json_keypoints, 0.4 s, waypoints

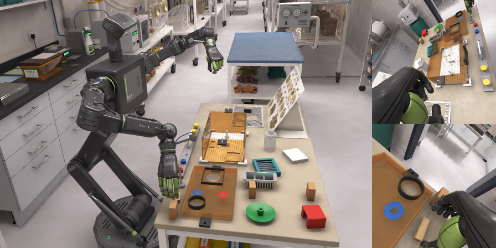R 477 -400 875, 8 3 -100, 32 -95 -1, 63, tips 15 8 124, 21 86 126, 4 86 125, -13 86 122, -27 89 109. L 410 311 1113, 0 0 -100, -65 76 0, 12, tips 17 -28 107, 17 -67 108, 6 -43 74, -10 -40 66, -21 -39 60. Base. Camera 931 -1363 1665, -34 83 -44, 93 36 -5
{"right": {"points": [467.3, -403.8, 994.1, 463.5, -360.7, 874.8, 489.9, -439.0, 874.2], "thumb": [15.1, 8.5, 124.5], "index": [20.8, 86.4, 125.8], "middle": [4.0, 85.9, 125.4], "ring": [-12.7, 86.3, 121.9], "little": [-27.2, 88.7, 108.8]}, "left": {"points": [409.9, 311.4, 1232.6, 399.4, 323.8, 1112.6, 420.4, 299.2, 1112.6], "thumb": [17.5, -27.5, 106.8], "index": [17.4, -66.5, 107.8], "middle": [6.1, -43.3, 74.2], "ring": [-9.7, -40.1, 65.9], "little": [-21.0, -39.4, 59.8]}, "base": [0.0, 0.0, 0.000]}

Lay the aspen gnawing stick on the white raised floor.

{"right": {"points": [466.4, -401.4, 960.0, 463.1, -359.1, 840.5, 489.6, -437.1, 840.5], "thumb": [15.2, 8.2, 124.5], "index": [20.9, 86.0, 125.9], "middle": [3.9, 85.7, 125.4], "ring": [-12.7, 86.0, 121.9]}, "left": {"points": [409.8, 311.5, 1232.8, 399.2, 323.8, 1112.8, 420.2, 299.1, 1112.8], "thumb": [17.5, -27.4, 106.9], "index": [18.1, -67.1, 107.8], "middle": [6.4, -43.4, 73.8], "ring": [-9.8, -40.2, 65.3], "little": [-21.2, -39.5, 59.6]}, "base": [0.0, -0.1, 0.000]}
